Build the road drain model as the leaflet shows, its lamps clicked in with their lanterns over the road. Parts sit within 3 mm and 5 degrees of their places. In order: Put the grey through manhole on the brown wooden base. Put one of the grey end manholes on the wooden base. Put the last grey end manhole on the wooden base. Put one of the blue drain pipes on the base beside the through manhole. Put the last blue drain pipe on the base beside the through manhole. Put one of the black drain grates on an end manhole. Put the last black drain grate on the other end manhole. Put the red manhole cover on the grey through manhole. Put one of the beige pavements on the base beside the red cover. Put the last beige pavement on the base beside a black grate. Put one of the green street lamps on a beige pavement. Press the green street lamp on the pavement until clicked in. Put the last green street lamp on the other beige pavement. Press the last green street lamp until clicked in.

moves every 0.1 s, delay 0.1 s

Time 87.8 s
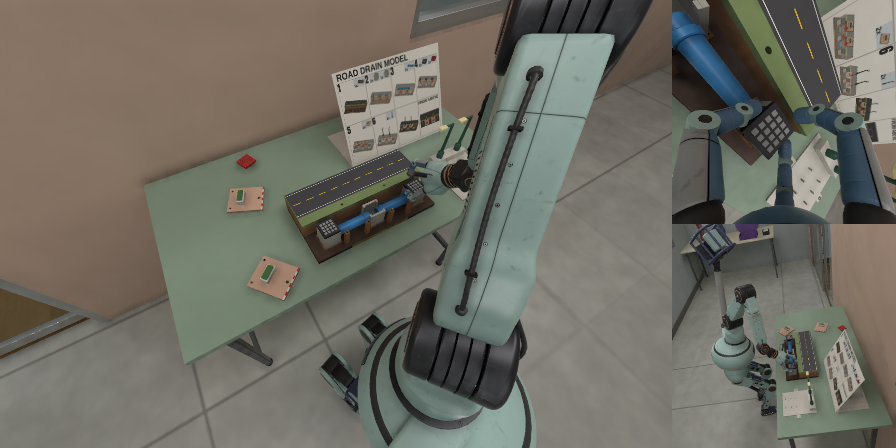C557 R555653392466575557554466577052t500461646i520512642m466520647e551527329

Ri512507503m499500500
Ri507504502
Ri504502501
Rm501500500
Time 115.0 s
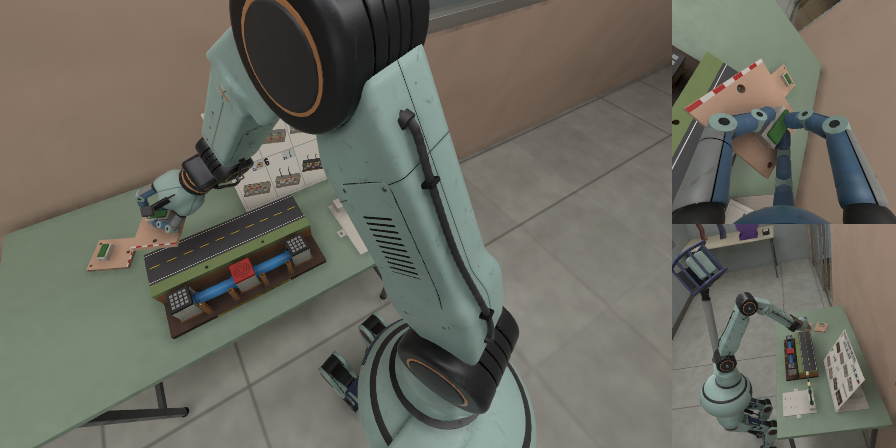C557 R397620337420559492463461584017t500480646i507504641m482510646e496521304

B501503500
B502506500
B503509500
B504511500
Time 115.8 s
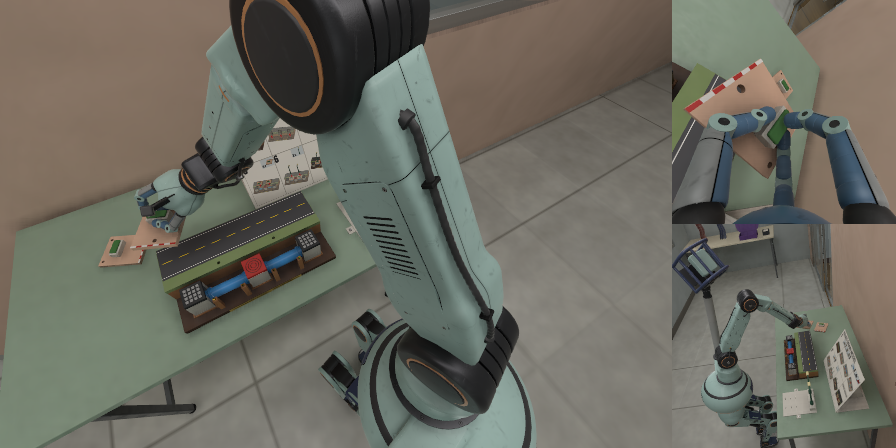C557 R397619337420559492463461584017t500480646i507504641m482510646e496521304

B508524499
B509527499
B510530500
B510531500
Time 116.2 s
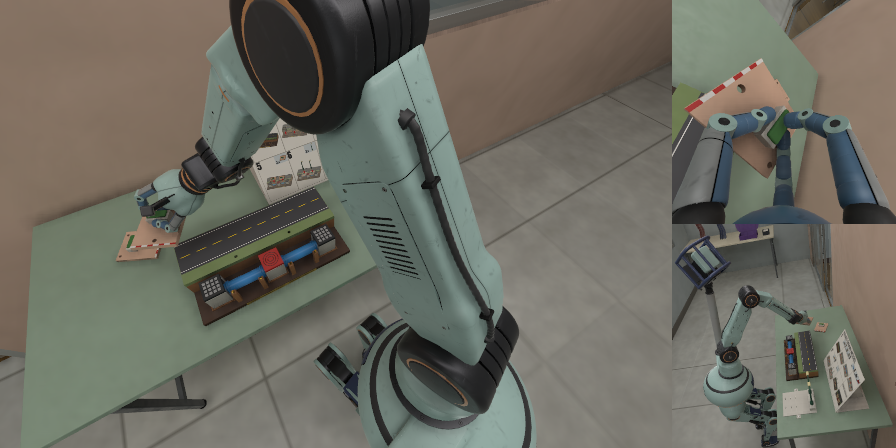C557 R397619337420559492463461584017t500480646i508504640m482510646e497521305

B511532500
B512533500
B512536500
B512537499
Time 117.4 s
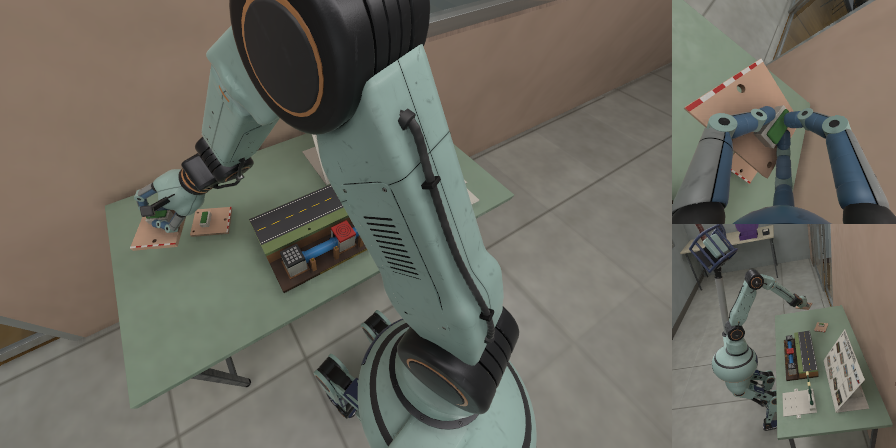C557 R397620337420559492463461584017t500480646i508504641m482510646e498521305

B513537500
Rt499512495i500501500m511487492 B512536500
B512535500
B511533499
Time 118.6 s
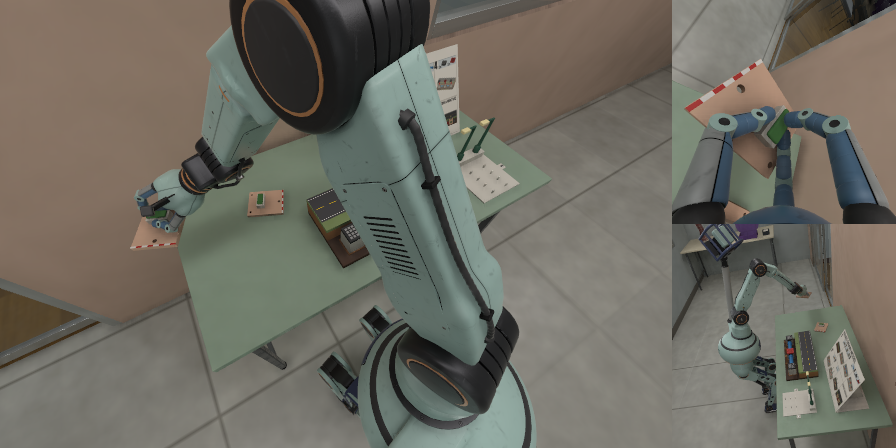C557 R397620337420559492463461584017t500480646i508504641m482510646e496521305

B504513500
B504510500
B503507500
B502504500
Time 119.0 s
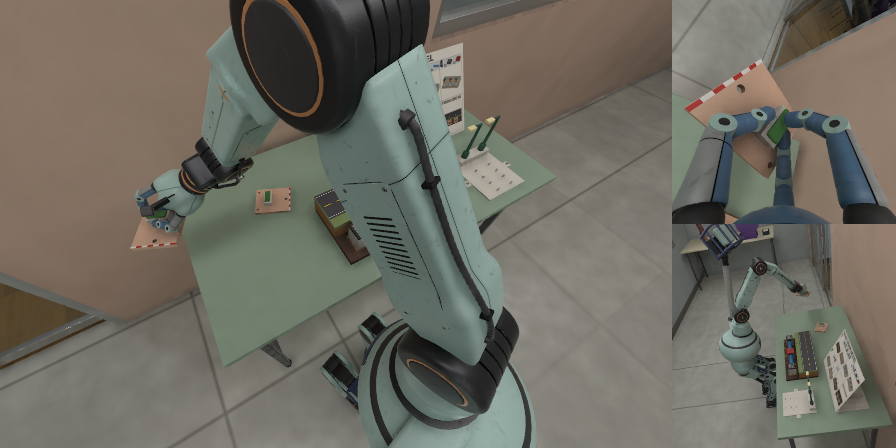C557 R397620337420559492463461584017t500480646i508504641m482510646e496521304

hold
Rt499511495i500498499
hold
hold
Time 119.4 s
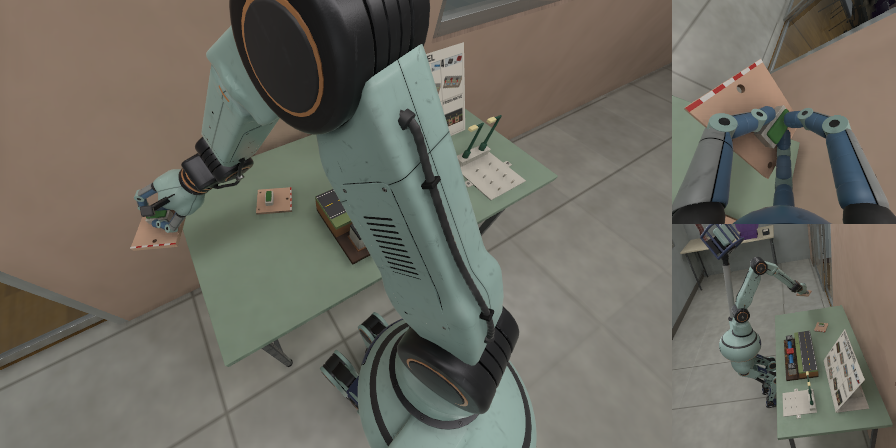C557 R397620337420559492463461584017t500480646i508503641m482510646e496521304

R502500500500501499500
R513501503498505497500
R526502506496510494500
R534503507495514493500
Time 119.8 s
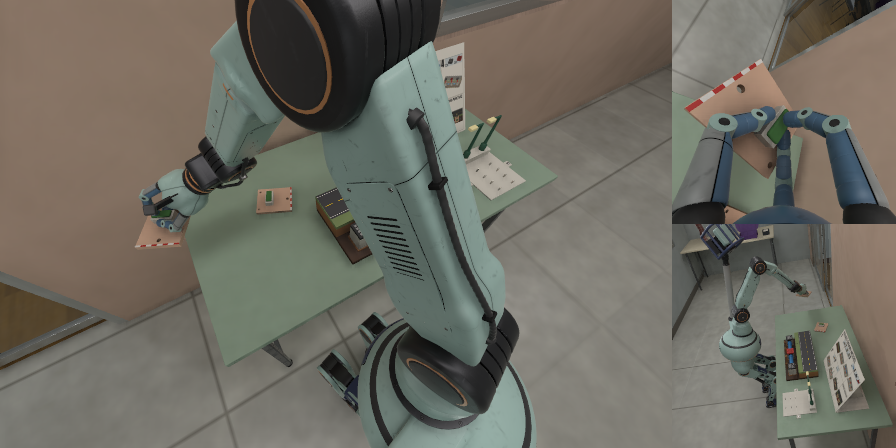C557 R403620339422563496468465588017t500480646i509503641m482510646e499518303

R537503508495516492500
R538504508495516492500
R539504508495516492500
R538504509495517493500
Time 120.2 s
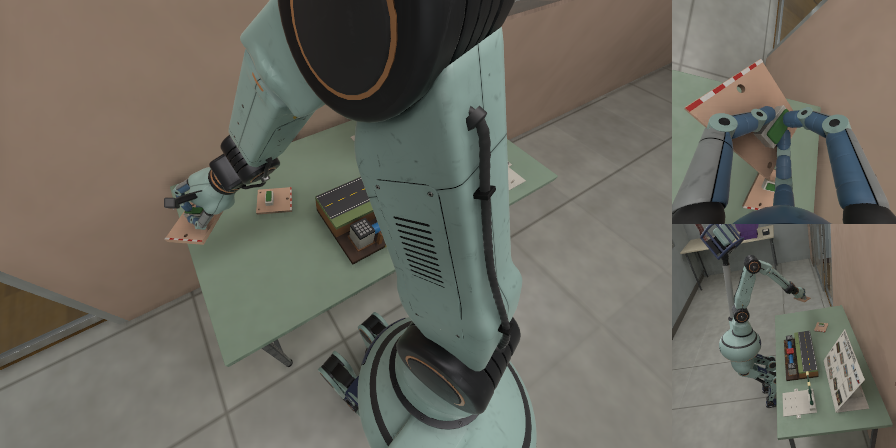C557 R417622342429570508484473595017t500480646i509503641m482510646e505514299

R538504509496517493500i499500500
R538504508497517493500
R539503508497518494500
R538503508497518495500
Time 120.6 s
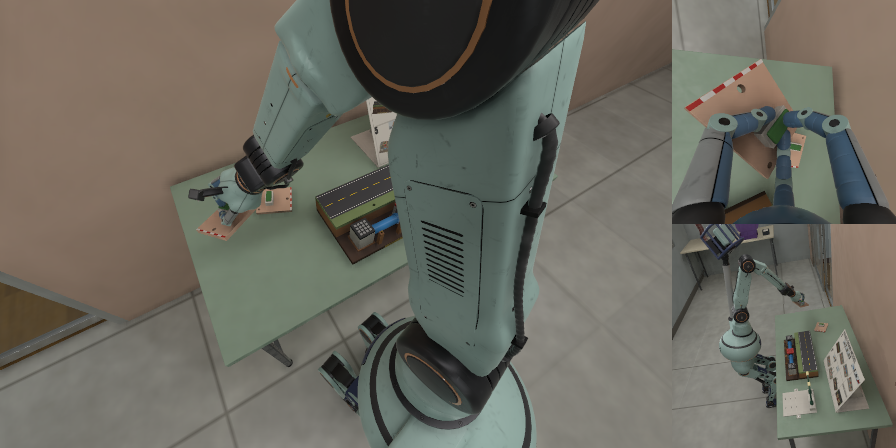C557 R434623347439577520507480598017t500480646i508503641m482510646e513510294

R538504509497519495500
R538504509498518495500
R538504508499518495500
R537504508499519496500
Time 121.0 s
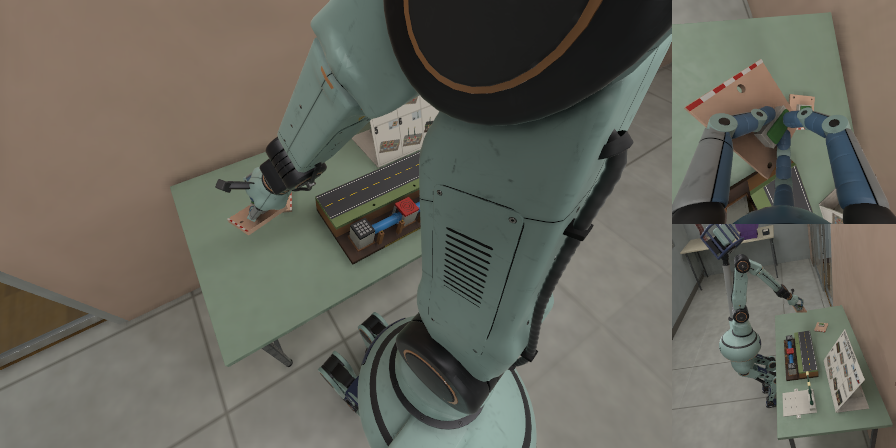C557 R452625351452582532532482593017t500480646i508503641m482510646e518507289

R536505508499519496500
R537504508499518496500
R536504508499518496500
R535504508500518496500
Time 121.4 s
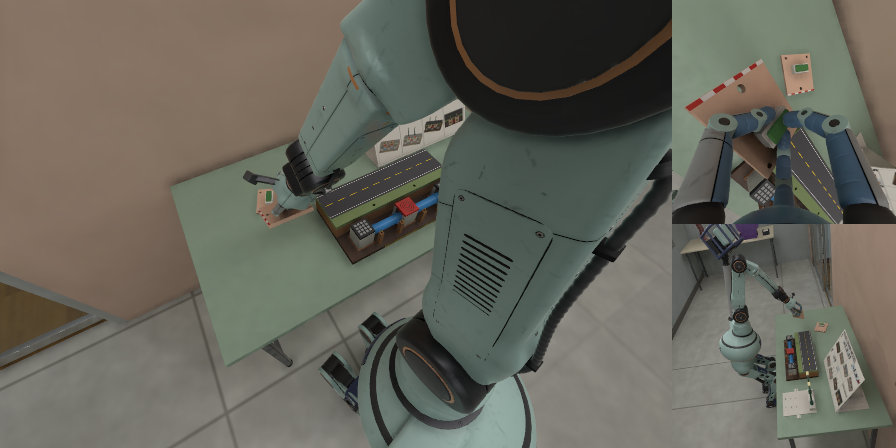C557 R468627355467584542556482581017t500480646i508503641m482510646e522506285

R535504508501518497500
R536504509501519497500
R536504509502519497500
R536504508502518497500t500512494i498501499
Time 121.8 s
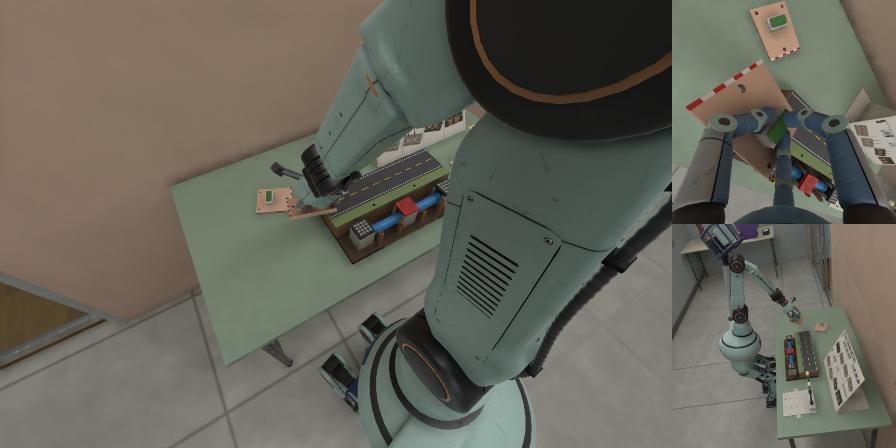C557 R485628359483585550575478562017t500480646i508503641m482510646e524505284

R535504509502518497500
R535504509502519497500
R535504509503519497500
R535504508503518497500
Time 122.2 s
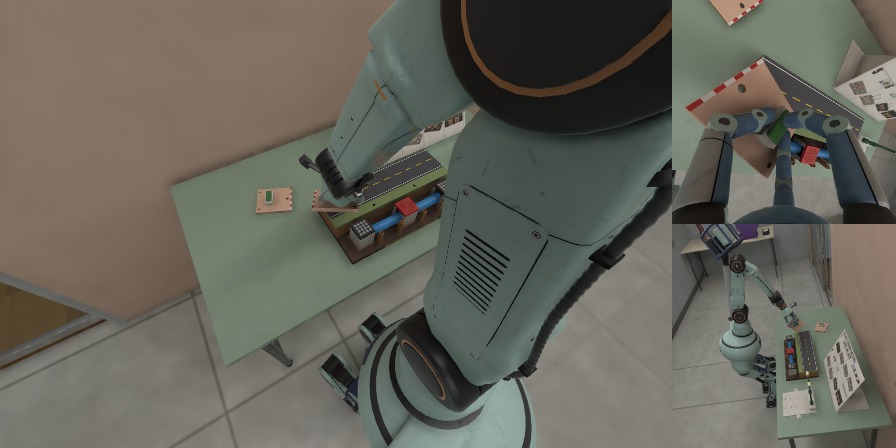C557 R503630364503583555590473535017t500481646i508504641m482510646e523506285

R535504508503518497500
R534504509504518496500
R535504510504519496500t500511495i499499499
R535504510504518496500
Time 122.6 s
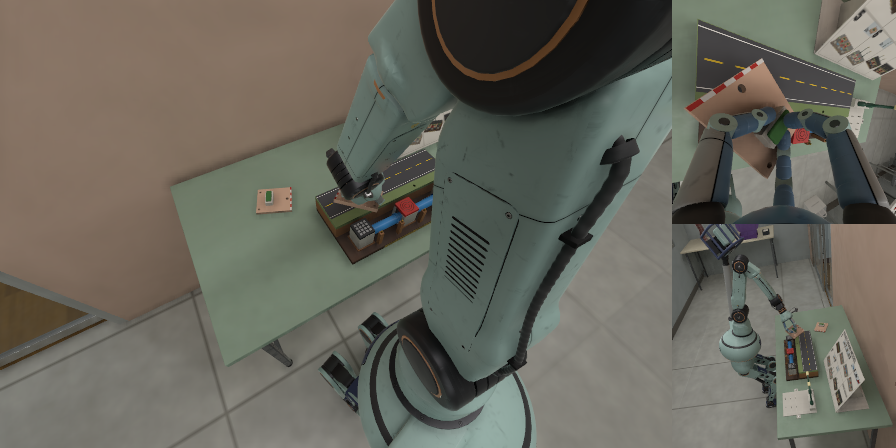C557 R519632368523580556594468508017t500481646i508504641m482510646e521507291

R535504509505518496500
R535504509505518496500
R535505509506518496500
R535506510506517496500
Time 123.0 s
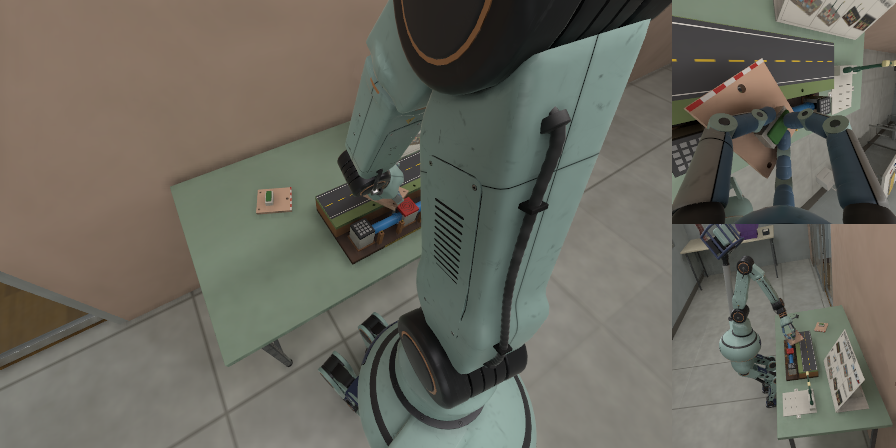C557 R535634372541574553591464480017t500481646i508504640m482510646e519510299

R535506510506517496500
R536506510507517495500
R536507510507517495500
R536509509507516495500
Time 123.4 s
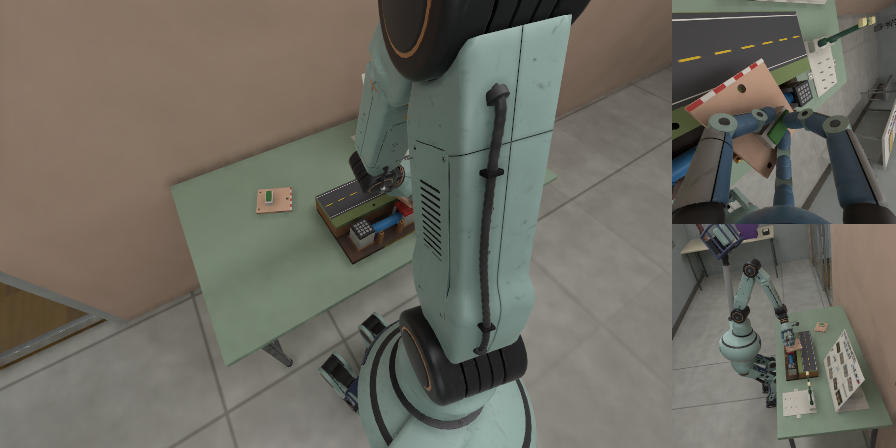C557 R552636376558567546580462454017t500481646i508504640m482510646e519515311

R534511509508515495500
R524516507506511496500
R511519504502505497500
R503513502
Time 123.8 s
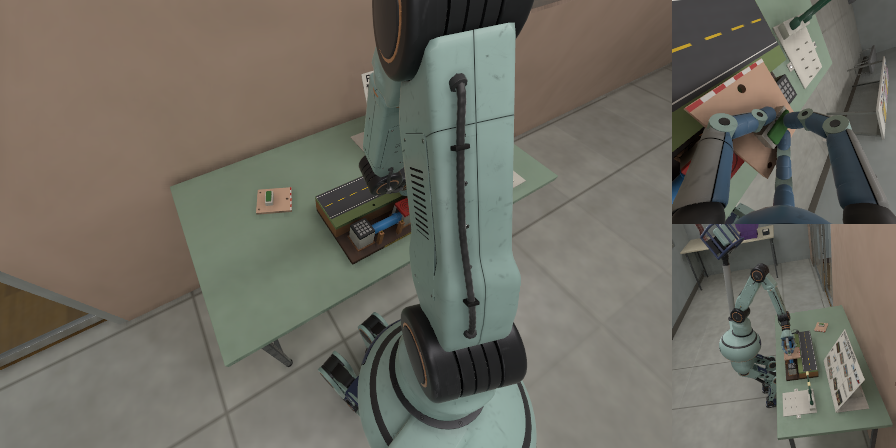C557 R563643379569560541569462439017t500481646i508504640m482510646e518523324

R500505500
hold
hold
Rt499510495i500499500
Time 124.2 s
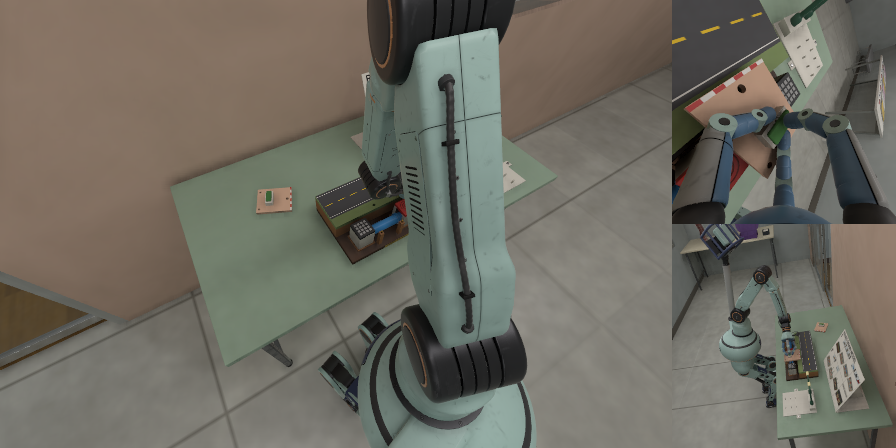C557 R563644379569559541569461439017t500481646i508504640m482510646e518524325

R501501501501500499500
R502503501501499498500
R502504502500499497500
R502504502500499497500
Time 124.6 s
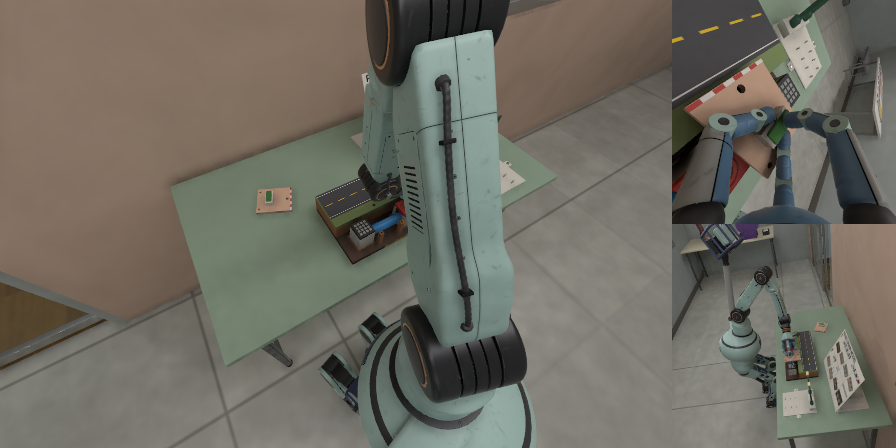C557 R564645380571557542569460439017t500480646i508503641m482510646e518526327

R501504501
R500504501
R500505500
R500505500
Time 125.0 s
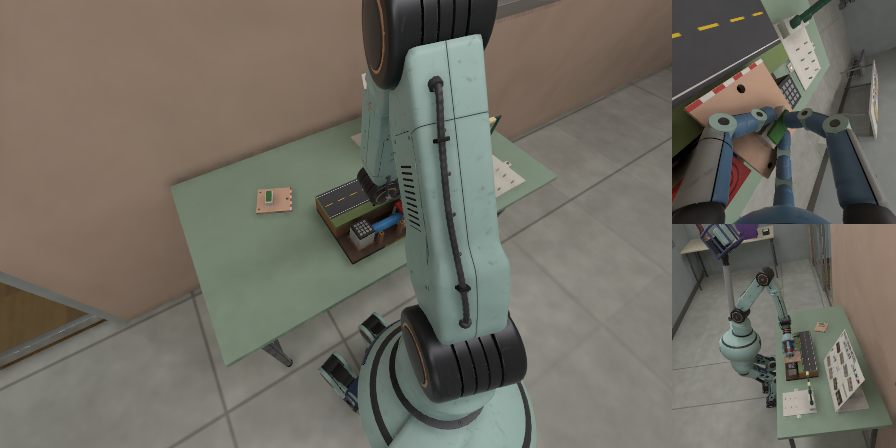C557 R564647380571556542568459439017t500480646i508503641m482510646e517528329

R500504500
R500504500
R500505500
R500500500t500511496m508489495
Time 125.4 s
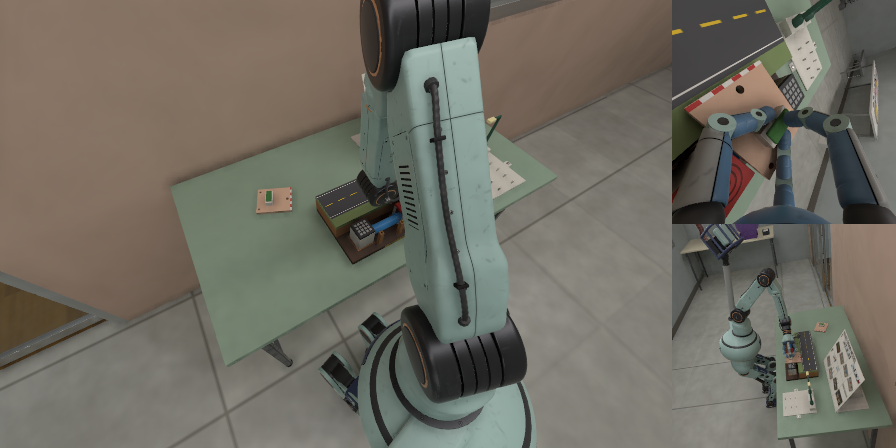C557 R564649380571556543568459439017t500480646i510503641m483510645e517529330

R501498500t500512495i496500499m509488494
hold
Ri499501500m509488494
hold
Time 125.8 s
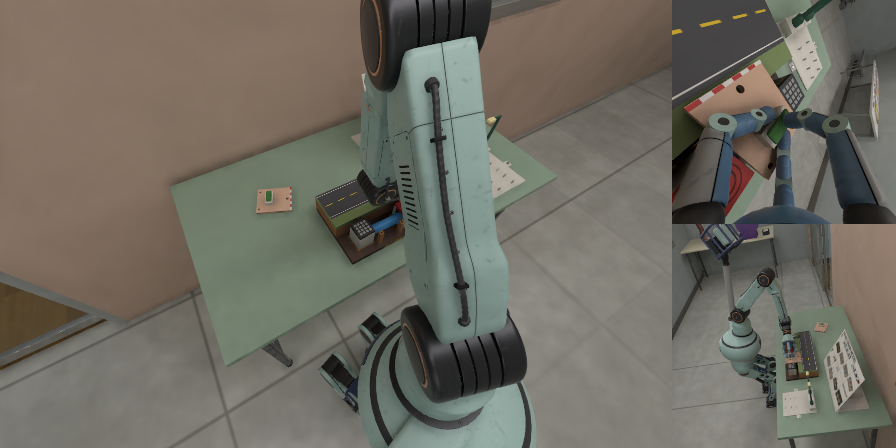C557 R564648380571556542568459440017t500480646i508504641m482510646e517529330

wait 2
R500498499501500499500
R500496499503500499500i500499500
R500495499504500499500i498499499m511489493
hold
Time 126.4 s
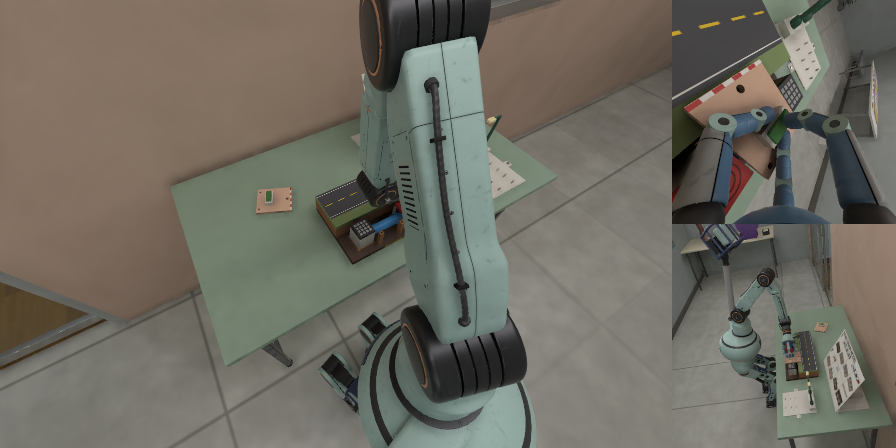C557 R564648380572555544568460439017t500480646i507504641m482510646e517529330

R500502500i499500500m509488494
R500505500
R500506500
R500506500
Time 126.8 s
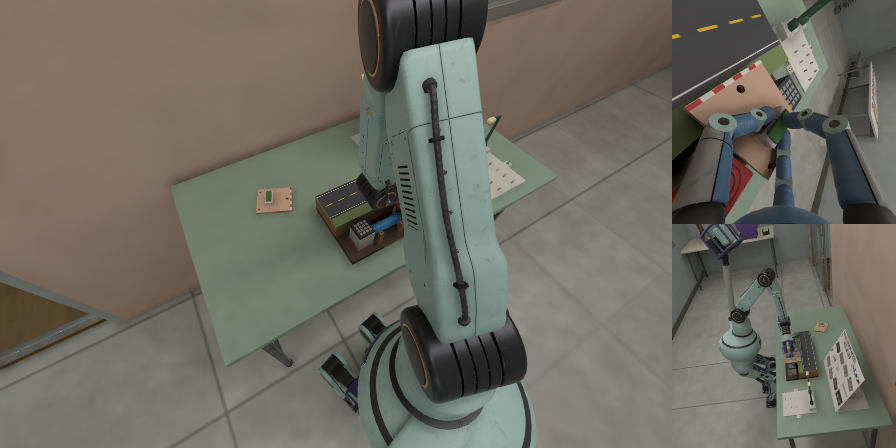C557 R564648380572553545568461438017t500480646i508504641m483510646e516530331

R500499500
R501497500
hold
hold
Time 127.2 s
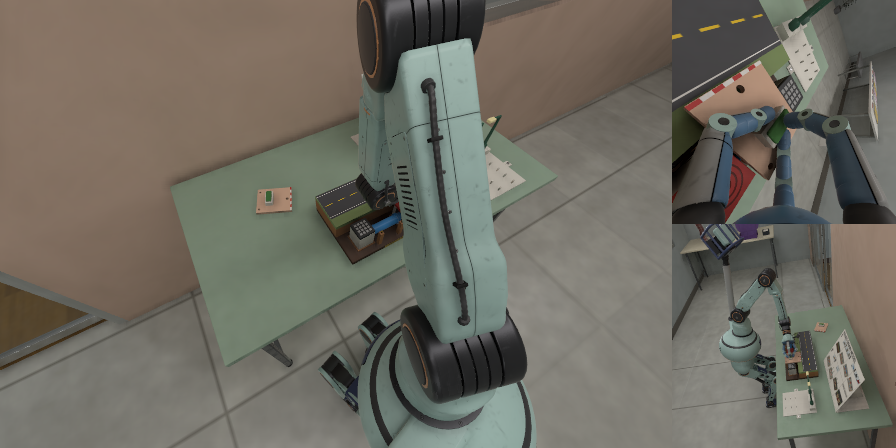C557 R564648380572553545568461438017t500480646i507504641m483509646e516530331

hold
hold
Ri499498499m508489495
R500498500
R500496500501500500500
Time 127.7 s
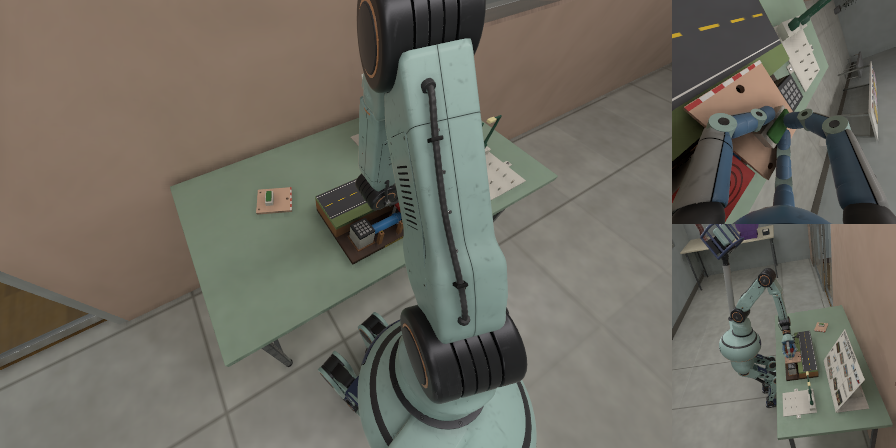C557 R564648380572553545568461438017t500480646i507504641m482509646e516530331

R500495499
R500499499
R500503500
R500505501
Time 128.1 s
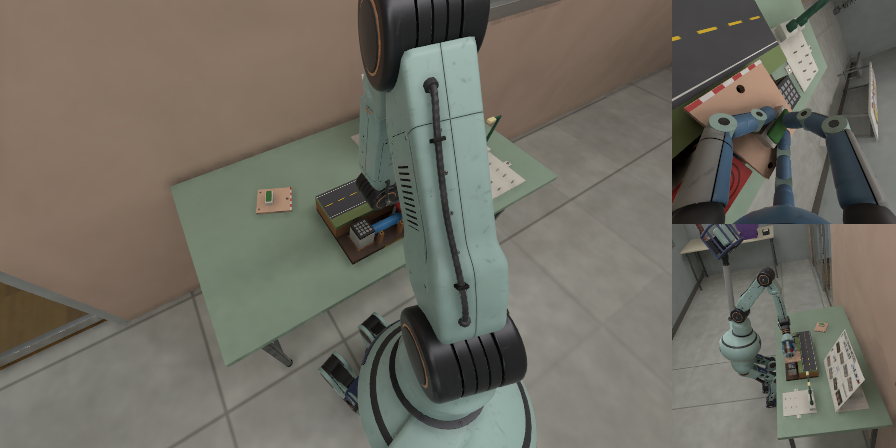C557 R564647380572553545568461438016t500480646i507503641m482510646e517530331

R500506501
R500506500
R501499500
R501495500
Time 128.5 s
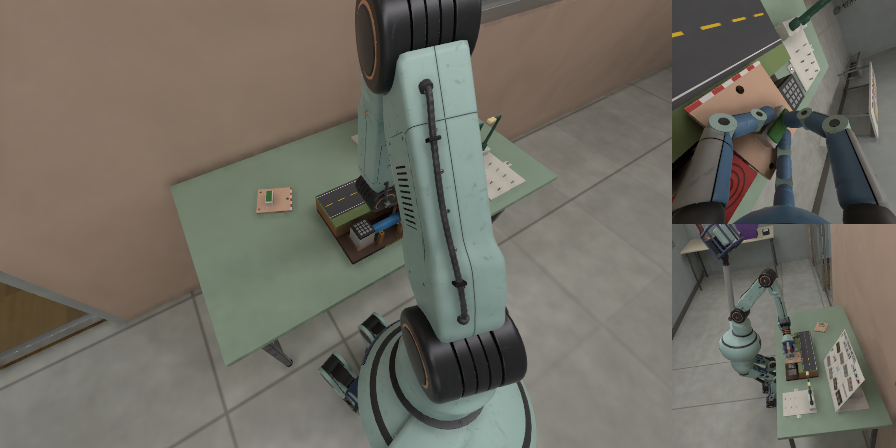C557 R564649380572553545568461438016t500480646i508503641m482510646e516531331

Rt500513494i498500499m510489493
Rt500512495i499501500m509489494
hold
hold
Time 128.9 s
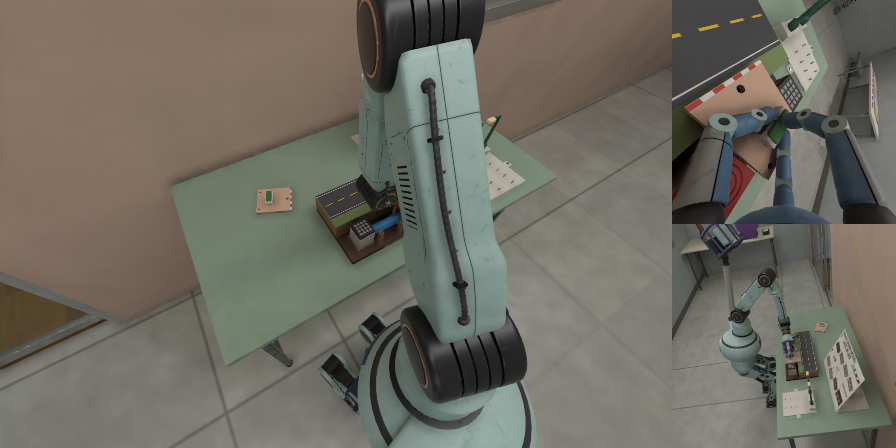C557 R564648380572553545568461438016t500480646i507503640m482510646e516530331

hold
R500497500500500498500
R499495501499500497500
R499497501499500498500
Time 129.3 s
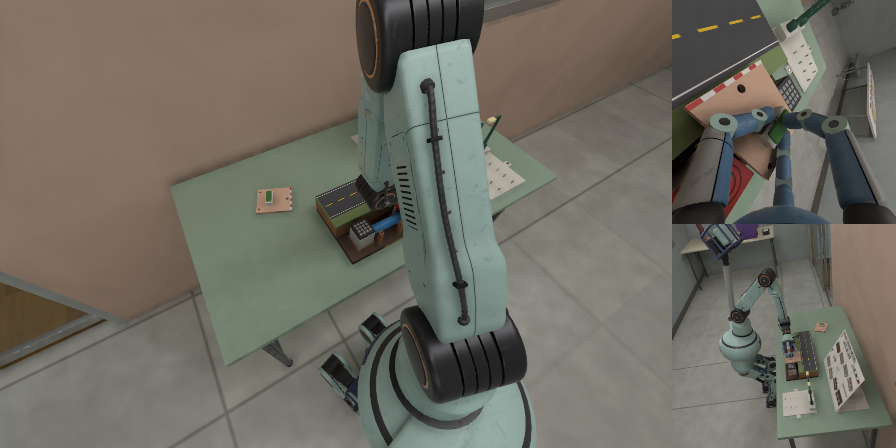C557 R564647380573551545567459438016t500480646i507504641m482510646e516530331

R500502500
R500505500
R500505501i500499500m510489494
R500505500
